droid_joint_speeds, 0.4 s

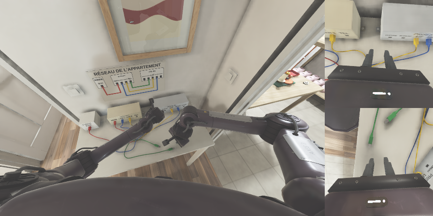R joints 66 30 -95 108 -73 -34 32, 391 -53 98, 18 6 -98, 73 66 18, 27. L joints 20 22 -51 99 11 -81 58, 541 99 114, 53 17 -83, 30 -95 0, 30. Torso joints 855. Base. Head 5 52. Camera 131 7 739, 61 5 -79, 9 -100 0

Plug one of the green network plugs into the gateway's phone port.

[-0.17, -0.29, 0.11, -0.28, -0.03, 0.07, 1.13, 0.76, -0.25, 0.14, 0.24, 0.26, -0.07, 0.00, -0.11, 0.73, 0.000, 0.000, 0.000, 0.000, 0.00, 0.00]
